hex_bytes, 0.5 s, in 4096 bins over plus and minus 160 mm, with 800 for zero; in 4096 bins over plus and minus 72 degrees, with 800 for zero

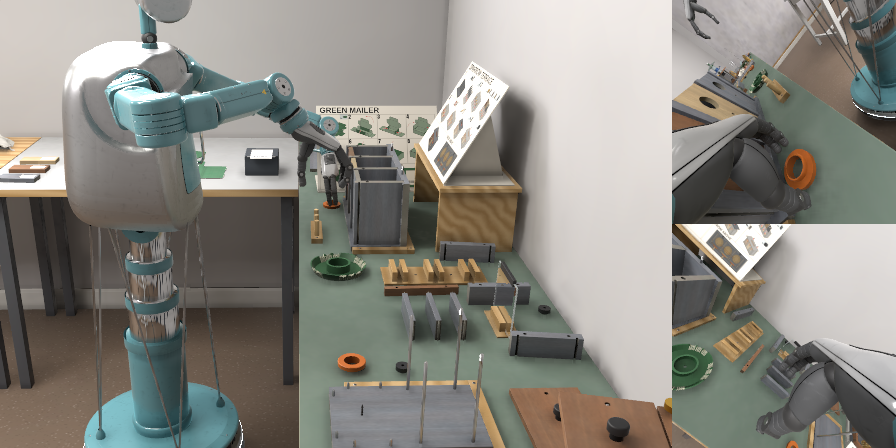R -22 486 1522, 0 100 -1, 100 0 4, 70, tips 15 4 125, 24 89 125, 6 89 126. L -2 757 2197, 14 99 1, -8 0 100, 70, tips 15 -4 124, 24 -89 125, 7 -89 125. Base. Camera 788, 1 36 93, 100 -2 0

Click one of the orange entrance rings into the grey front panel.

80080080080080080045B80080080080080080080080080081E8028A780680280044E800800800800800800800800800800800800
